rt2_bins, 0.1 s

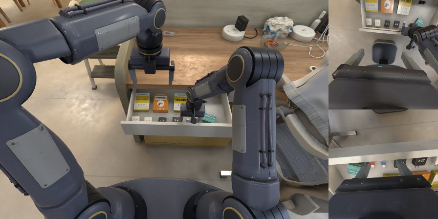R 491 -117 84, 0 0 -100, 0 100 0, 76. L 443 54 415, 0 0 -100, 0 -100 0, 110. Camera 45 2 829, 57 2 -82, 3 -100 0

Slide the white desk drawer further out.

0 132 128 132 128 128 128 79 128 128 128 128 128 128 0
